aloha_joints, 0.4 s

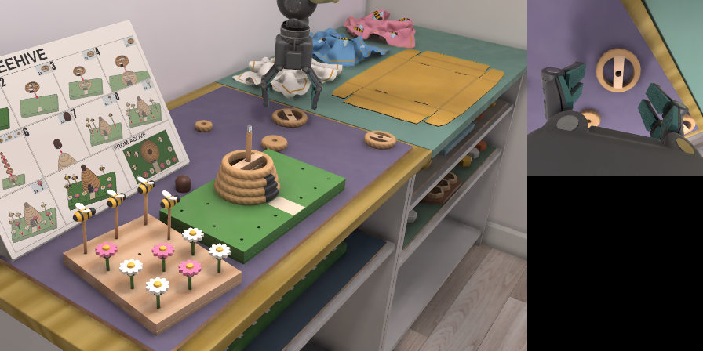R joints 139 48 10 87 -51 -59 -103, 754 -591 826, 0 1 -100, -95 -31 0, 95. Torso joints 494. Camera 350 752 1414, 28 -83 -49, -94 -35 5
[2.424, 0.831, 0.180, 1.513, -0.886, -1.030, -1.799, 0.85, 0.494]

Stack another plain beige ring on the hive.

[2.397, 0.839, 0.177, 1.498, -0.893, -1.007, -1.813, 0.85, 0.495]
